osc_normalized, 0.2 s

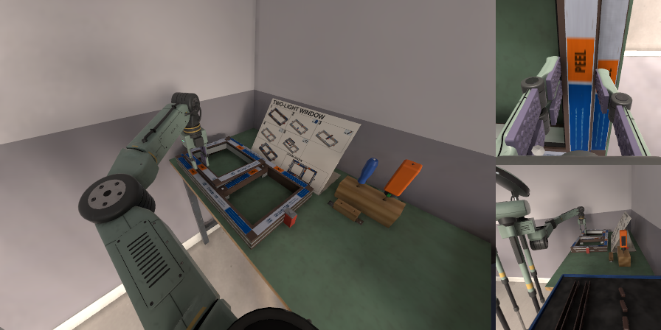R 698 408 88, 1 0 -100, -87 50 -1, 34. Base. Camera 238 29 506, 75 27 -61, 33 -94 0

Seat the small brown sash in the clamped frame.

[-0.008, 0.006, -0.067, 0.000, 0.000, 0.000, 0.99, 0.000, 0.000, 0.000]
